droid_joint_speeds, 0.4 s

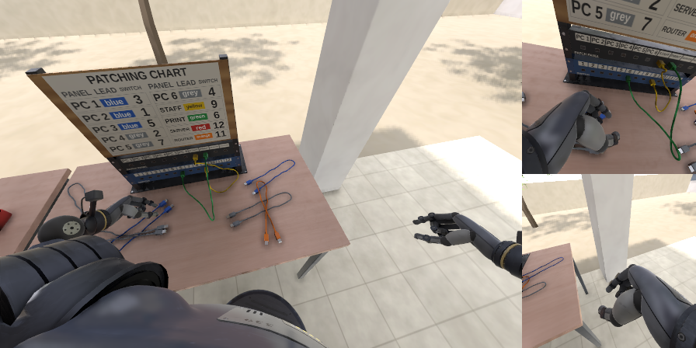R joints -12 41 25 118 73 -69 25, 449 -335 992, 9 64 -77, 99 -14 0, 17, tips 15 25 124, 15 69 126, 6 43 74, -10 40 66, -22 39 60. L joints -50 25 51 120 74 -51 35, 290 477 914, 42 -57 -71, -66 -73 20, 17, tips 15 -24 124, 15 -70 125, 7 -43 74, -10 -40 66, -22 -39 60. Torso joints 755. Base. Head 18 50. Camera 123 24 1462, 61 20 -76, 31 -95 0

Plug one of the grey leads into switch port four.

[0.00, 0.00, 0.00, 0.00, 0.00, 0.00, 0.00, 0.83, 0.000, 0.000, 0.000, 0.000, 0.000, 0.000, 0.000, 0.000, 0.000, 0.000, 0.000, 0.000, 0.000, 0.000, 0.000, 0.07, -0.16, 0.12, -0.51, 0.87, -0.21, -1.62, 0.82, 0.000, 0.000, 0.000, 0.000, 0.000, 0.000, 0.000, 0.000, 0.000, 0.000, 0.000, 0.000, 0.000, 0.000, 0.000, -0.002, 0.000, 0.000, 0.000, 0.00, 0.00]
